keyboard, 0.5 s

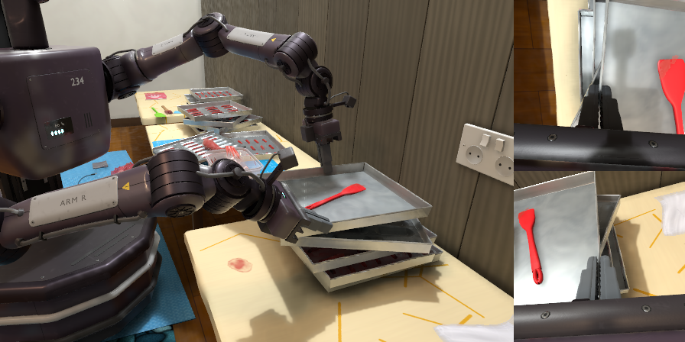R 117 333 555, 81 50 31, 27 14 -95, 3. L 171 332 821, 20 98 -9, 27 -14 -95, 2. Camera 481, 0 38 92, 100 0 0

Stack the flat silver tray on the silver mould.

R> d17 f11 w4 x2 L> d19 f13 w5 x2
